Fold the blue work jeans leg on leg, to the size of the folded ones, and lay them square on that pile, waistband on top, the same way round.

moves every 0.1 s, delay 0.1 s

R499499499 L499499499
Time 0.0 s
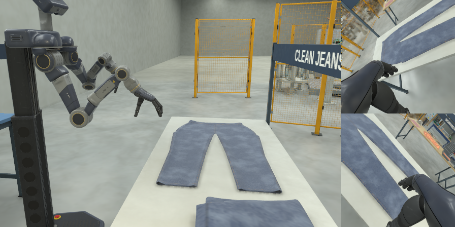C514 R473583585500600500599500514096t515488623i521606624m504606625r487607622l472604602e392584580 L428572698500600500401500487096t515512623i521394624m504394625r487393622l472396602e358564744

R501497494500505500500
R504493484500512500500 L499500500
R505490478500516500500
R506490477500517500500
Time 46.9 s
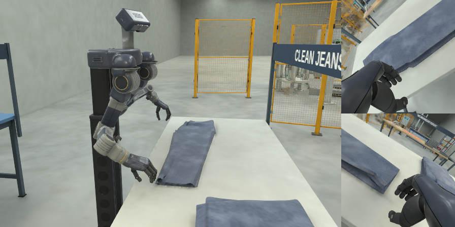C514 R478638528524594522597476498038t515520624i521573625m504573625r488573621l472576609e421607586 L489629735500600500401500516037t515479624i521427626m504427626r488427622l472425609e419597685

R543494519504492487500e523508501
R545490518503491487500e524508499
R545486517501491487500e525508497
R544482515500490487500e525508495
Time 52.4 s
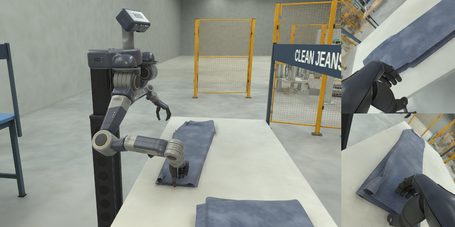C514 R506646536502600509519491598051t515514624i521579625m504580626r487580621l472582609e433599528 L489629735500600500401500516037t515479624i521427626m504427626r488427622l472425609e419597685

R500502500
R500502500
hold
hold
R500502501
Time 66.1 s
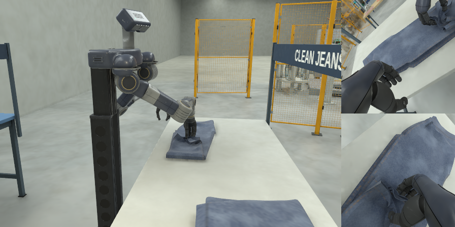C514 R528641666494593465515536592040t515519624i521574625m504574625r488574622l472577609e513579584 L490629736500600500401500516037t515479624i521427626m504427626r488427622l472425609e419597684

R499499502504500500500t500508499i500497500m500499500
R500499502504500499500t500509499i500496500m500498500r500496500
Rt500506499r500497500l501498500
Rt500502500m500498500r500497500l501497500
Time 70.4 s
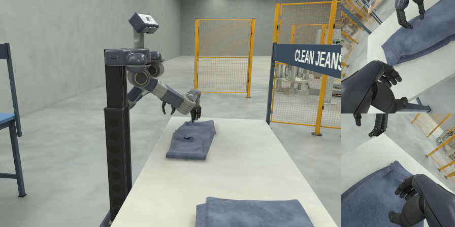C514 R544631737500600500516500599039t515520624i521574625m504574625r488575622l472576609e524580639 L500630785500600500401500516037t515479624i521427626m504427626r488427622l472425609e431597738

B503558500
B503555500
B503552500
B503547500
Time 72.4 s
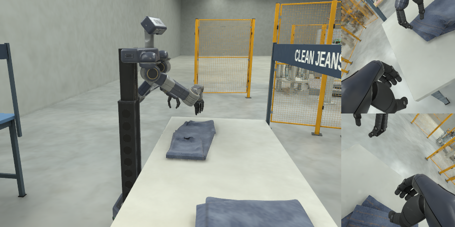C514 R554630783500600500516500599039t515520624i521574625m504574625r488575622l472576609e533580682 L510629831500600500401500516037t515479624i521427626m504427626r488427622l472425609e440597780

R511507494498500500500
R514508493498500500500
R514507493498500500500
R513507493498500500500
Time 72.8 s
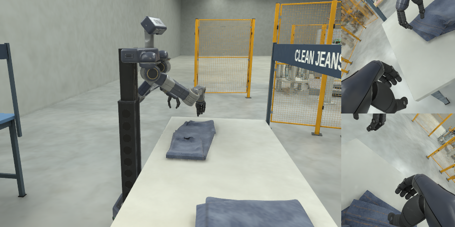C514 R560634781499600497516503599048t515515624i521578625m504578625r488578622l472581609e533579683 L510629832500600500401500516037t515479624i521427626m504427626r488427622l472425609e440597780

R512507494498500500500
R506504496
hold
hold
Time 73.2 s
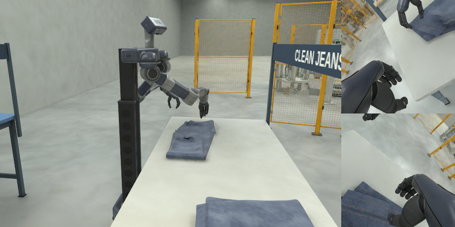C514 R564636779499600495515505599048t515515624i521578625m504578625r488579622l472581609e533579684 L510629832500600500401500516037t515479624i521427626m504427626r488427622l472425609e440597780

hold
R500506499
R500512499
R499514500
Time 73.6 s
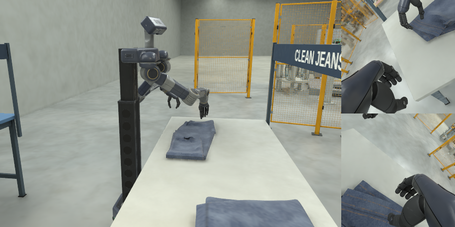C514 R564639779499600495516505599048t515515624i521578625m504578625r488579622l472581609e532580684 L510629832500600500401500516037t515479624i521427626m504427626r488427622l472425609e440597780

R499513499
R499513499500501499500
R499512499
R499507499
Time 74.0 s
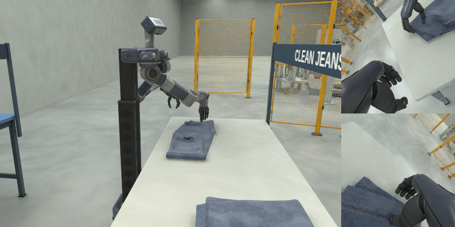C514 R564645779500600495516505599048t515515624i521578625m504578625r488579622l472581609e531582685 L510629832500600500401500516037t515479624i521427626m504427626r488427622l472425609e440597780

R499502499
hold
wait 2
R499501499
R499503499
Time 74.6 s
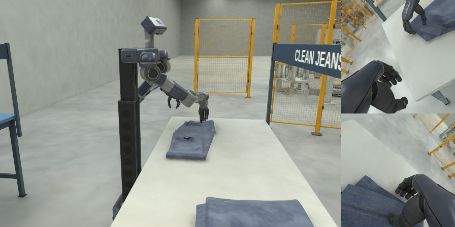C514 R564646779500600495516505599048t515515624i521578625m504578625r488579622l472581609e530582686 L510629832500600500401500516037t515479624i521427626m504427626r488427622l472425609e440597780

R499503499
R499503499
R499503499
R499503499
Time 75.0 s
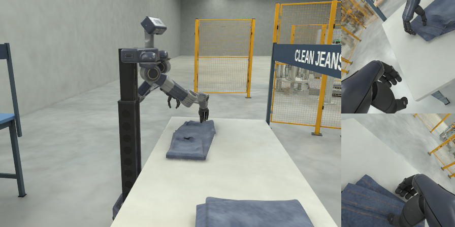C514 R564647779500600495517505598048t515515624i521578625m504578625r488579622l472581609e530583686 L510629832500600500401500516037t515479624i521427626m504427626r488427622l472425609e440597780

Rt500500501
hold
Rt501500501
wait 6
R499503498t500505500i500495500m500496500r500495500l500494500
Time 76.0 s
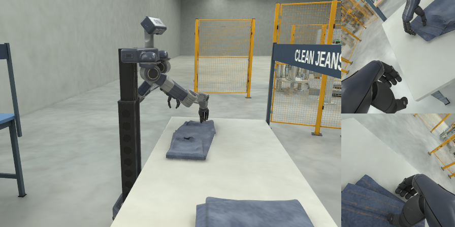C514 R564647779500600495517505598048t515515625i521578625m504578625r488579622l472581609e530582686 L510629832500600500401500516037t515479624i521427626m504427626r488427622l472425609e440597780

R499503496501499500500
R499503495m500496500r500495500l500494500
R499503496t500505499i500496500m500496500r500495500l500494500
R498503496500500501500t500505499i500496500m500496500r500495500l500494500
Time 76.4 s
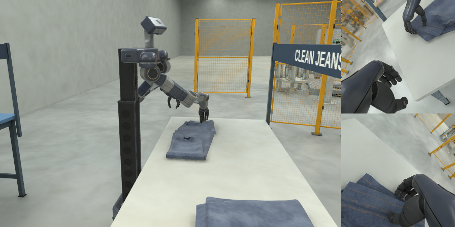C514 R564647778500600495516505599039t515519624i521573625m504573625r488572622l472573609e530583685 L510629831500600500401500516037t515479624i521427626m504427626r488427622l472425609e440597780

R498503495t500504500i500496500m500496500r500495500l501495500
R499503496499500500500t500504500i500496500m500496500r500495500l501495500
R499504496i500496500m500496500r500495500l500495500
R498504495499500500500t500504500i500495500m500496500r500495500l500495500
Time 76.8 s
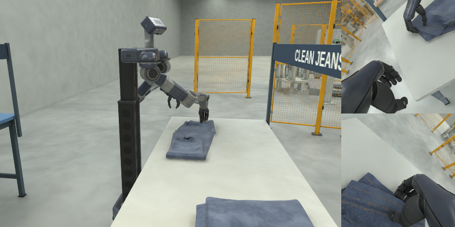C514 R564647777499600494516507599031t515523624i521568625m504569625r488566622l473566609e530583685 L510629832500600500401500516037t515479624i521427626m504427626r488427622l472425609e440597781

R498503495499500500500i500495500m500495500r500495500l500495500
R499503495498500500500t500503500i500494500r500494500l500495500
R499504495498500500500t500504500i500494499m500495500r500494500l500495500
R498504495498500501500i500493499m500495500r500494500l500495500
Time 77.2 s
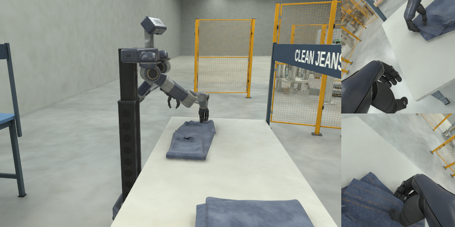C514 R564647776499600491516509598025t515525624i521565626m504564625r487560622l472560609e531583685 L510629832500600500401500516037t515479624i521427626m504427626r488427622l472425609e440597780

R498504494497500501500t500505500i500493499m500495500r500494499l500495500
R499504494t500505500m500494500r500494499l500495500
R499504494498500500500t500505500i500494500m500494500r500494499l500495500
R498504494t500506500i500494500m500494500r500495500l500495500
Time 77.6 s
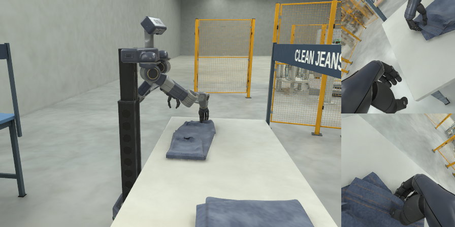C514 R564647774498599489516512598016t515529624i521560626m504558626r487554622l472554609e531582685 L510629832500600500401500516037t515479624i521427626m504427626r488427622l472425609e440597780

Rt500506500i500493499m500494499r500495500l500495500
R498505496t500506500i500492499m500493499r500495500
Rt500501499i500492499m500493499
Ri500493499m500493499
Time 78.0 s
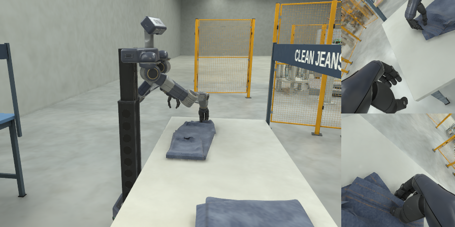C514 R563647774498599488516512598010t515529625i521555626m503554626r487548622l472549609e531582684 L510629832500600500401500516037t515479624i521427626m504427626r488427622l472425609e440597780

R499505496t500505499i500496499
Rt502523494i499490496m501495497
Rt504539485i498482491m501492494
Rt506549475i497476487m502488492
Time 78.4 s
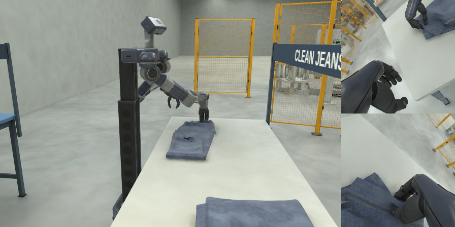C514 R563647774498599488516512598006t515531625i521551625m504551626r487547622l472549609e531582684 L510629831500600500401500516037t515479624i521427626m504427626r488427622l472425609e440597780

hold
Ri498476487
Rt507545475i497475487m504487493
hold
R499494498t507545475i497474487
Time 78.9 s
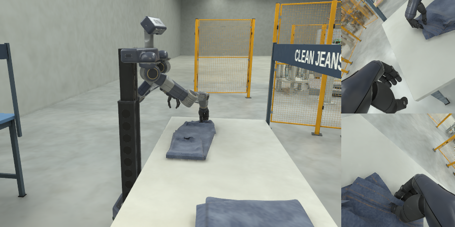C514 R563647774498599488516512598003t514533624i521552626m501551625r487548622l472549609e531582684 L510629832500600500401500516037t515479624i521427626m504427626r488427622l472425609e440597781

R498484495502500500500t507546475m504486493
R498476492504500500500i497474487
R497471489504500500500i497474487
R497469488504500499500t507545475i497473486m503484492
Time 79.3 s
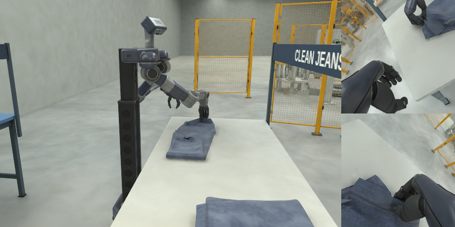C514 R563639772498600491515509598002t515535624i521552626m502552626r487548622l472549609e533583677 L511629832500600500401500516037t515479624i521427626m504427626r488427622l472425609e440597781

R497469488504500499500
R497470487504500500500t507546474i497473486e504497480
R497470486504500500500e504497480
R496471484504500500500e501499480
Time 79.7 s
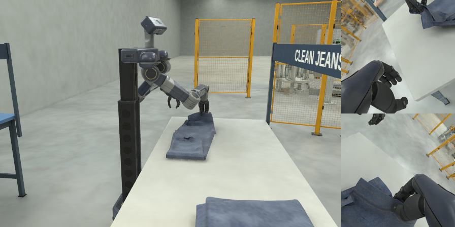C514 R562626766500600498516502599002t515535625i521551626m504552627r487548622l472549609e534582668 L510629832500600500401500516037t515479624i521427626m504427626r488427622l472425609e440597781

R496474481504500500500e499501479
R495476479504500500500
R495476478503500499500
R496475478503500499500
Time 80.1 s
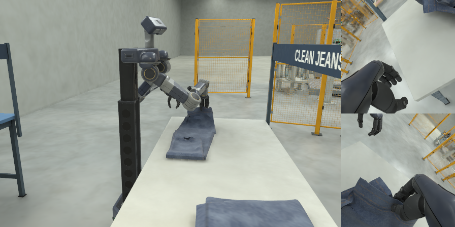C514 R560615758500600504516496599002t515535625i521551626m504552627r487548622l472549609e533583658 L510629831500600500401500516037t515479624i521427626m504427626r488427622l472425609e440597781

R496476478503500500500
R495479476503500500500
R494482474504500500500
R494484472504499500500m502483490e490504476
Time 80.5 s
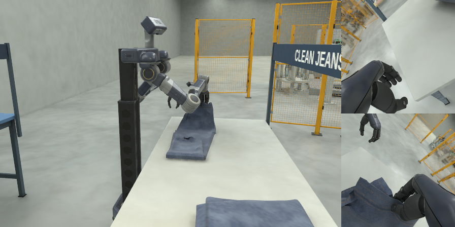C514 R559605748502600509516491598002t515535625i521551626m504552627r487548622l472549609e529585649 L510629832500600500401500516037t515479624i521427626m504427626r488427622l472425609e440597781

R494485471504499500500e489503476
R495485470503500499500
R495485471503500499500
R494485471504500500500
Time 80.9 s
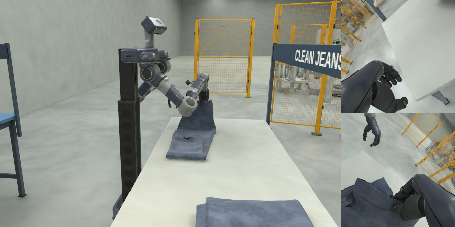C514 R557598736503599515516485598002t515535625i521552626m503552627r487548622l472549609e523587639 L510629831500600500401500516037t515479624i521427626m504427626r488427622l472425609e440597781

R494485471504500500500
R495489478503500500500
R498494490
R499498498
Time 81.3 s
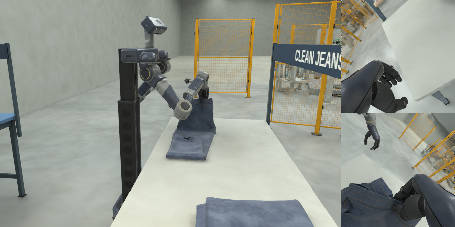C514 R555593726503598521516479597001t515535625i521552626m503552627r487547622l472549609e518589634 L510629831500600500401500516037t515479624i521427626m504427626r488427622l472425609e440597781

hold
hold
hold
R499499499
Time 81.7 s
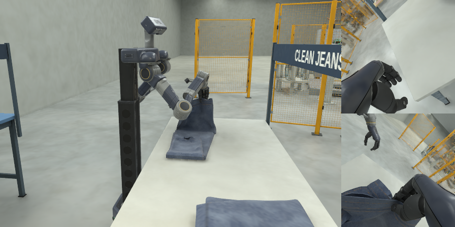C514 R555593726503598520516479597001t515535625i521552626m503552627r487547622l472549609e518589634 L510629832500600500401500516037t515479624i521427626m504427626r488427622l472425609e440597781

hold
hold
hold
hold
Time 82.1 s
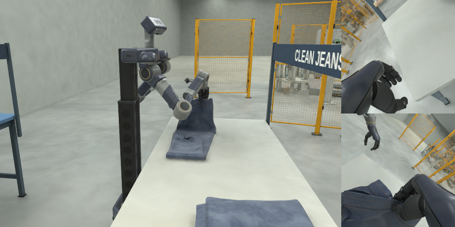C514 R555593726503598520516480597001t515535625i521552626m503552627r487547622l472549609e518589634 L510629831500600500401500516037t515479624i521427626m504427626r488427622l472425609e440597781

hold
hold
hold
hold
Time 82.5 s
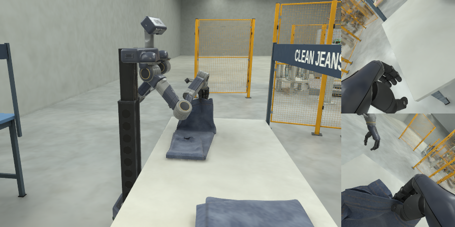C514 R555593726503598520516480597001t515535625i521552626m503552627r487547622l472549609e518589634 L510629831500600500401500516037t515479624i521427626m504427626r488427622l472425609e440597781

hold
hold
hold
hold
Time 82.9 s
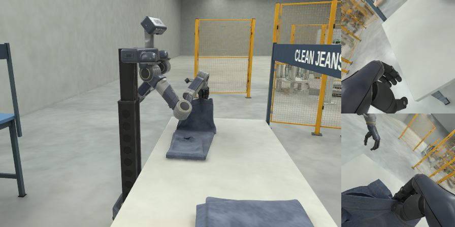C514 R555593726503598520516480597001t515535625i521552626m503552627r487547622l472549609e518589634 L510629831500600500401500516037t515479624i521427626m504427626r488427622l472425609e440597781

hold
hold
hold
hold
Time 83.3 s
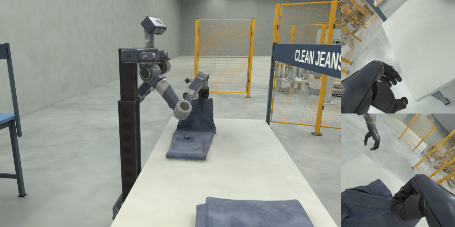C514 R555593726503598520516480597001t515535625i521552626m503552627r487547622l472549609e518589634 L510629831500600500401500516037t515479624i521427626m504427626r488427622l472425609e440597781

hold
hold
hold
hold
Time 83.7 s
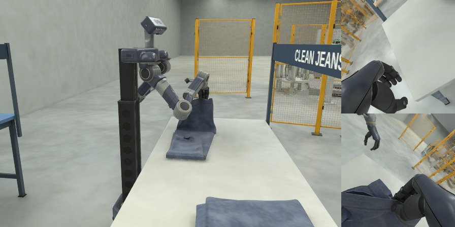C514 R555593726503598520516480597001t515535625i521552626m503552627r487547622l472549609e518589634 L510629831500600500401500516037t515479624i521427626m504427626r488427622l472425609e440597781

hold
hold
hold
hold
hold
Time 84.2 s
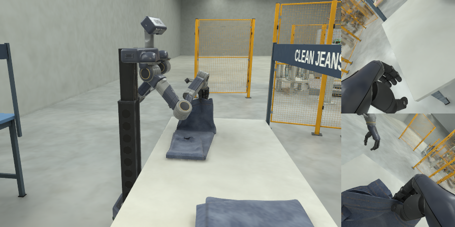C514 R555593726503598520516480597001t515535625i521552626m503552627r487547622l472549609e518589634 L510629831500600500401500516037t515479624i521427626m504427626r488427622l472425609e440597781

hold
hold
hold
hold
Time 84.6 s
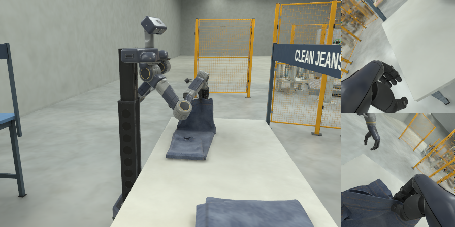C514 R555593726503598520516480597001t515535625i521552626m503552627r487547622l472549609e518589634 L510629831500600500401500516037t515479624i521427626m504427626r488427622l472425609e440597781

hold
hold
hold
hold
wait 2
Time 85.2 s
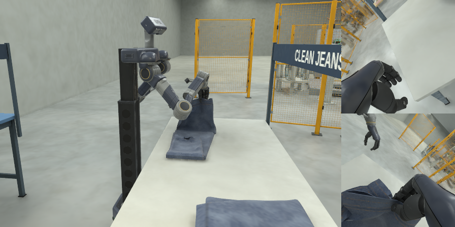C514 R555593726503598520516480597001t515535625i521552626m503552627r487547622l472549609e518589634 L510629831500600500401500516037t515479624i521427626m504427626r488427622l472425609e440597781

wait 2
B500496500
B500487500
B500475500
B500464500
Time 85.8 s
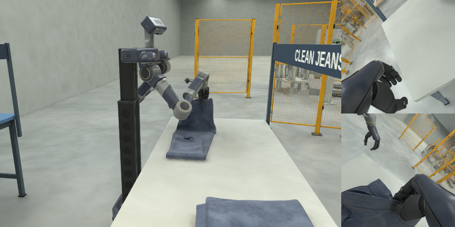C514 R555593723503598520516480597001t515535625i521552626m503552627r487547622l472549609e517589628 L510630829500600499401500516037t515479624i521427626m504427626r488427622l472425609e439597775

B500454500
B499447500
B499441500
B500438500
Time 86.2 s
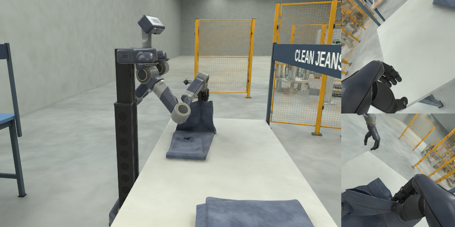C514 R551593701503598520516479597001t515535625i521552626m503552627r487547622l472549609e513589606 L506629807500600500401500516037t515479624i521427626m504427626r488427622l472425609e435597752

B500436500
B500437500
B500440500
B500446500
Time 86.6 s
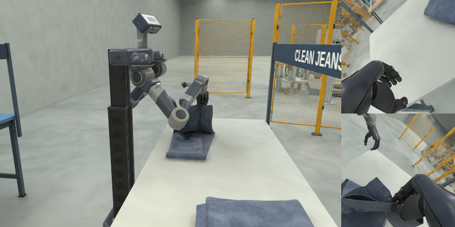C514 R546593673503598520516479597001t515535625i521552626m503552627r487547622l472549609e509589578 L502629779500600500401500516037t515479624i521427626m504427626r488427622l472425609e431597725

B500453500
B500462500
B500472500
B500484500
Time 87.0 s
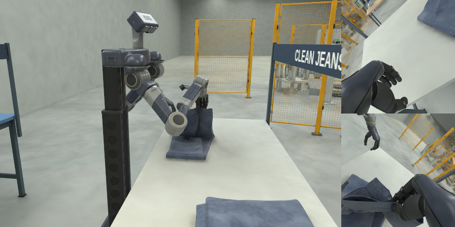C514 R543593653503598521516479597001t515535625i521552626m503552627r487547622l472549609e506589561 L498629759500600500401500516037t515479624i521427626m504427626r488427622l472425609e428597708

hold
hold
hold
hold
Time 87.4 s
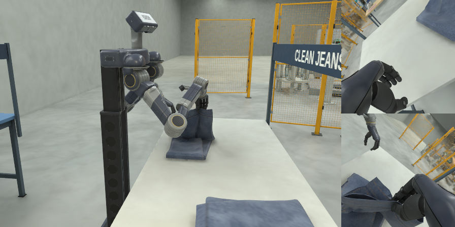C514 R543593652503598520516480597001t515535625i521552626m503552627r487547622l472549609e506589560 L498630757500600500401500516037t515479624i521427626m504427626r488427622l472425609e428597706

hold
hold
hold
R497504489504500499500
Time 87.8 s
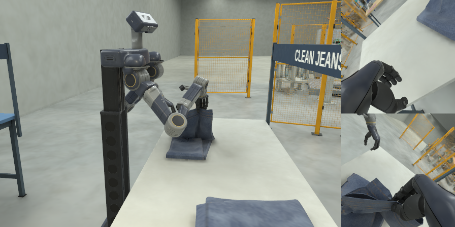C514 R543593651503598520516479597001t515535625i521552626m503552627r487547622l472549609e506589560 L498629757500600500401500516037t515479624i521427626m504427626r488427622l472425609e428597706

R496510477508500499500
R495512472509500499500
R495512472509500498500
R495512473509500498500
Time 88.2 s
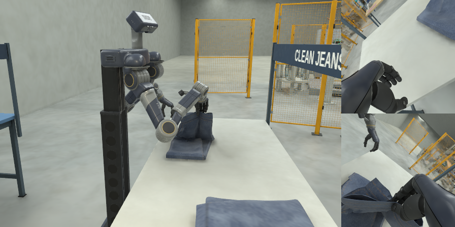C514 R542598642505595531515468594001t515536625i521552626m503552627r487547622l472549609e488600557 L498629757500600500401500516037t515479624i521427626m504427626r488427622l472425609e428597706

R495512474509500498500
R495514475508499499500
R496515476507499499500
R496516477507500499500e473510511
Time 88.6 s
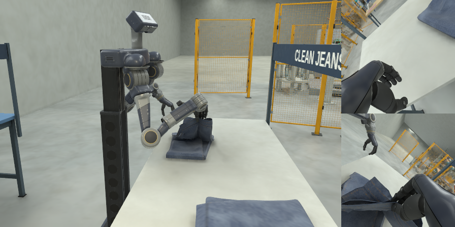C514 R540604632507589544514455588001t515536624i521552626m503552627r487547622l472549609e472608562 L498629757500600500401500516037t515479624i521427626m504427626r488427622l472425609e428597706

R496518477506500499500
R496519477506500499500
R496519478506500500500
R496518478506500500500
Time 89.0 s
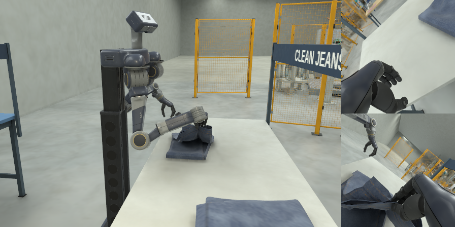C514 R538612622509584553513446583001t515536624i521552626m503552627r487547622l472549609e463611569 L498629757500600500401500516037t515479624i521427626m504427626r488427622l472425609e428597706

R496519479505499499500
R496521481505499499500
R497523483504500500500
R497523484504500500500
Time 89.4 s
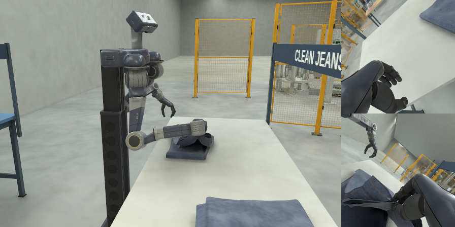C514 R537621614510579561512439578001t515536624i521552626m503552627r487547622l472549609e459613573 L498629757500600500401500516037t515479624i521427626m504427626r488427622l472425609e428597706

R497522486503500499500
R498513491
R499504497500500500500
hold
